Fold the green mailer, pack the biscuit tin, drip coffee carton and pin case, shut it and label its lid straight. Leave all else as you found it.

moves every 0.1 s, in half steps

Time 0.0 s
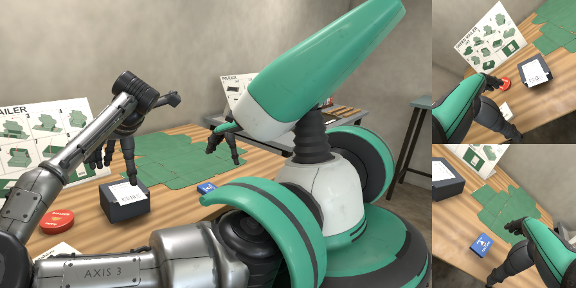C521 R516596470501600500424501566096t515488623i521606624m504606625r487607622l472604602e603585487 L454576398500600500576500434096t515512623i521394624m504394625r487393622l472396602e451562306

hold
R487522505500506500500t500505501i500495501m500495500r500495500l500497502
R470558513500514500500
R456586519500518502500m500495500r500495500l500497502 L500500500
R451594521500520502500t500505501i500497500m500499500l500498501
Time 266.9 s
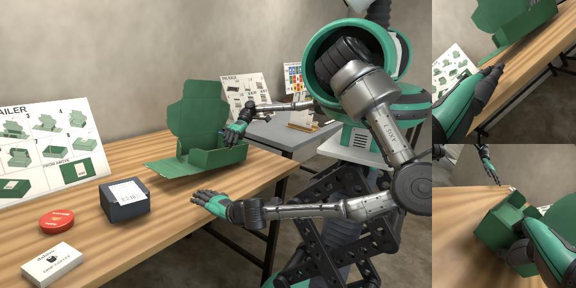C521 R533624551481595475451469418003t517539624i522558626m505556625r488553621l473553609e625563559 L514634433480593531552537423030t556396574i527356597m504347602r483355597l460377585e603562370

R500500500500496500500 L480536520t499500500
R500500500500492500500t498537479r501493496l502499500 L462558536
R498500500502492500500 L453546541
R498500500502492500500 L455518539
R500500498500492500500 L460500538
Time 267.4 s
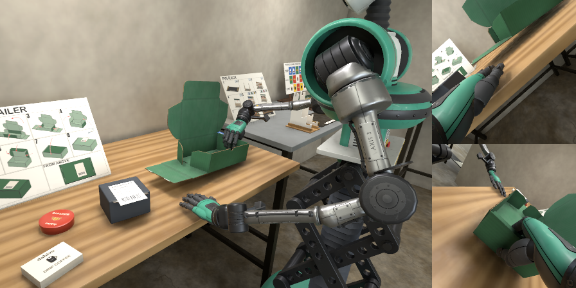C521 R533624552483595475456470415003t517539624i522558626m505556625r487553621l474554609e623562559 L505643441480593531552537423030t555396574i527356597m504347602r483355597l460377585e593571375

R500500498500492500500 L459498540
R500500500500492500500 L457498540
R500500500500492500500 L462498536
L478498522
Rt497536480l500499499
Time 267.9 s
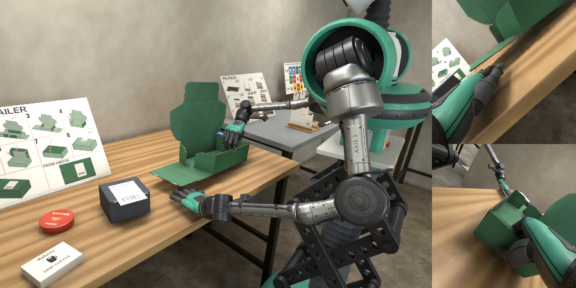C521 R533625551485596474461471413003t517539624i522558626m505556625r487553621l474554609e619561558 L496643450480593531552537423030t555396574i527356597m504347602r483355597l460377585e584575379

L500498500
hold
R500498500502500500500
R498502500504500498500
R496506498506500497500
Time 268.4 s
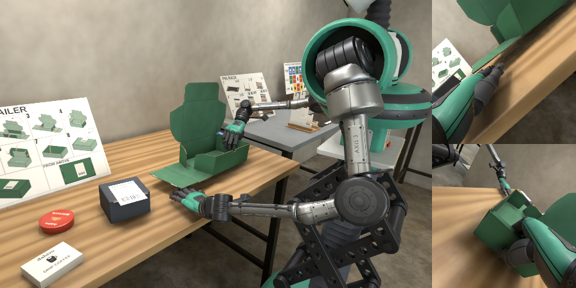C521 R533625551486596477461473412003t516539624i522558626m505556625r487553621l473554609e619561558 L496643450480593531552537423030t555396574i527356597m504347602r483355597l460377585e584575379

R496508496509500495500
R499508494511500495500
R500506496511502495500
R500506498508502497500
R500504498506500499500l499500500
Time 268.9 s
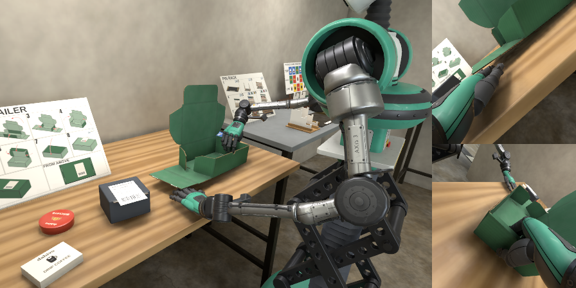C521 R533627551490598485459482411003t516539624i522558625m505556625r487553621l474553608e619560559 L496643450480593531552537423030t555396574i527356597m504347602r483355597l460377585e584575379

Lm500500501
hold
hold
Rt498526488i498481492m500494497r501496498 Lm500502502
Rt498508497i499494498m500498499r500499499 Lm500500499
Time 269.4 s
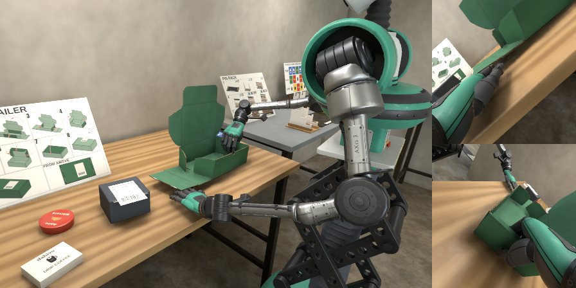C521 R533627551491598485459483410003t516539624i522558625m505556625r488553621l472553608e619560559 L496643450480593531552537423030t555396574i527356597m504347603r483355597l460377585e584575379

Rt500499500i500501500m500501500r500501500l500501500 Lm500500499
Rt500499500i500501500m500501500r500501500l500502500
Rt500499500i500502500m500502500r500502500l500503500 Lm500499499
Rt499498500i500502500m500503500r500503500l500503500
Rt499493500i500506500m500507500r500508500l499507500
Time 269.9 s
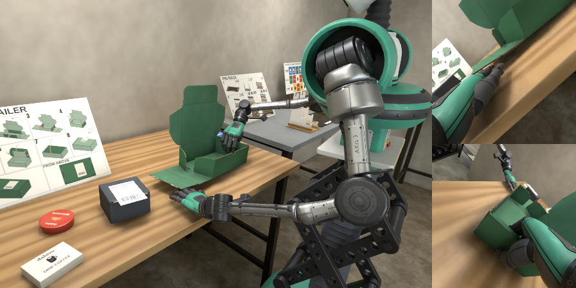C521 R533627551490598485459483410010t517535624i522561626m505559625r487556621l472556608e619560559 L496643450480593531552537423030t555396574i527356597m504347602r483355597l460377585e584575379

Rt498486499i500512499m500511500r500513501l499512501
Rt499484500i500516499m500515500r500517501l500517501
Rt499486500m500513500r500514501l500515501
Ri499506500r500510500l500512500
Rl501507500
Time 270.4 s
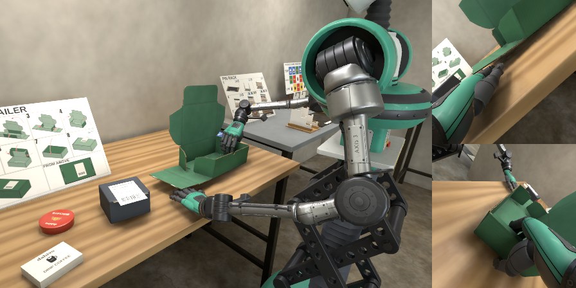C521 R533627551490598485459483410043t515518624i522577625m505576625r487575622l472576610e619560559 L496643450480593531552537423030t555396574i527356597m504347602r483355597l460377585e584575379

Rt500499500
Rm499501500
hold
hold
R500500500 Lm501500500
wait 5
R500490500500500498500 Lm500500499
R500454498
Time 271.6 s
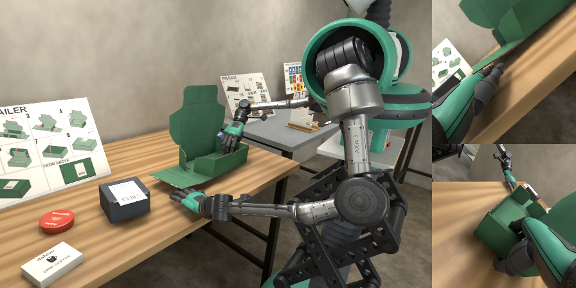C521 R533627551491599485459483410045t515517624i521577625m504577625r487577622l473579609e619560559 L496643450480593531552537423030t555396574i527356597m505347602r483355597l460377585e584575379

R500418498e520486518 Lm499499499
R499400494
R497410490498502500500
R497444492 Lm500501501
R500480498
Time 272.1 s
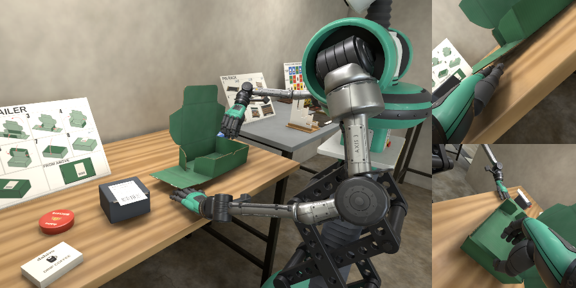C521 R532606549491598485458483411045t515517624i521577625m504577625r487577622l473579609e623556563 L496643450480593531552537423030t555396574i527356597m504347602r483355597l460377585e584575379

hold
hold
R481492472496504502500t500496500i500503500m500503500r500504500l500504500
R464482442494508501500t500491500i500509500m500509500r500509500l500509500
R456478427494510501500t500486500i500514500m500514500r500514500l500514498
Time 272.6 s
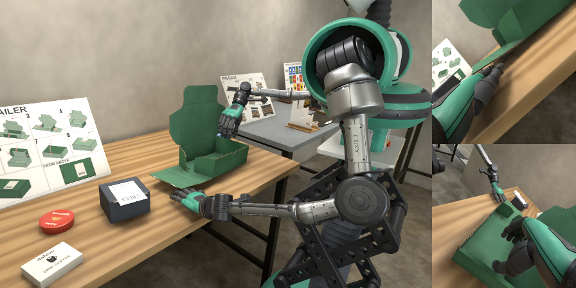C521 R529605544490598483456480412052t515513624i521580625m504580625r487581622l472584610e622557562 L496643450480593531552537423029t555396574i527356597m504347602r483355597l460377585e584575379

R456478427494512503500t500483500i500517500m500517500r500517500l500514496 Lm500499500
R455478429494512503500t500482500i500515501m500518500r500514500l500512495
R455478429494512503500t500484499i500515499m500516500r500512500l500509496
R455480429494512503500r500509500l499508496 Lm500500499
R455484429494510501500r500507500 Lm500498498
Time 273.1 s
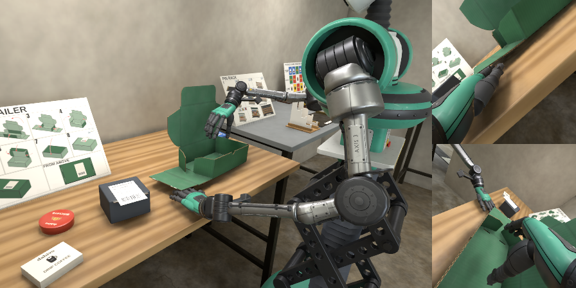C521 R515599524486597479447474419096t515489623i521605625m504606626r487604622l472603603e615559558 L496643450480593531552537423030t555396574i527357597m504347603r483355597l460377585e584575379

R454492427496506502500
R452502426 Li500500499m500498498
R451508428 Lm500498497
R451510428 Lm500499498
R451510428 Li500499500m500500499
